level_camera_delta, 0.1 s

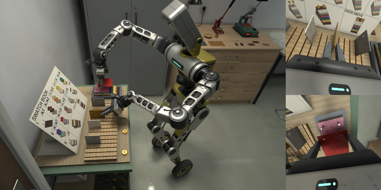R -230 797 1051, 0 100 0, -8 0 100, 89. L -189 837 804, -82 57 -7, -9 0 100, 14. Base. Camera 915, 3 65 76, 100 -5 0

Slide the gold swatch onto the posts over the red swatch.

R495500499500500500486 L500500500500500500486 B500500500
